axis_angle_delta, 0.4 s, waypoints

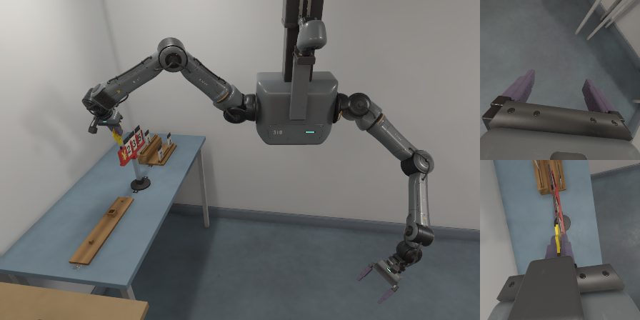R 59 -761 1124, -47 6 -88, 13 99 0, 7. L 477 281 640, 28 -65 -71, -81 -56 19, 94. Base. Camera 1242 -191 1718, -85 -3 -53, -3 100 -2

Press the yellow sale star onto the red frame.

right position: 0.1 -0.1 -0.7; rotation: -0.08 -0.70 -0.71 0.7; gripper: 0.0
left position: 0.0 0.0 0.0
base: 0.0 0.0 0.0
